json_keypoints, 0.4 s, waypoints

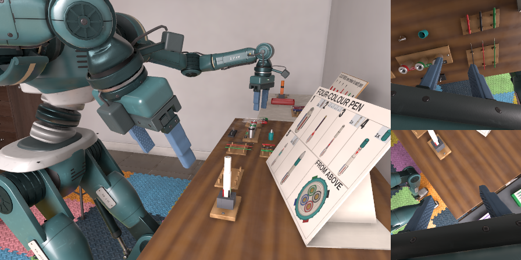R 410 -266 233, 22 46 -86, 91 -42 0, 80. L 494 469 162, -2 1 -100, -43 -90 0, 46. Base. Camera 569 -621 377, -29 92 -28, 95 30 -1
{"right": {"points": [383.6, -321.3, 336.4, 364.0, -245.2, 232.8, 455.0, -287.7, 233.0]}, "left": {"points": [496.8, 468.0, 282.1, 479.6, 439.5, 162.1, 508.4, 499.3, 162.2]}, "base": [0.0, 0.0, 0.000]}

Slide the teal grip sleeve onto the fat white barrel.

{"right": {"points": [383.3, -321.6, 336.5, 363.7, -245.5, 232.9, 454.7, -288.0, 233.1]}, "left": {"points": [496.3, 467.4, 282.8, 479.6, 438.9, 162.8, 508.2, 498.8, 162.9]}, "base": [0.4, 55.5, 0.000]}
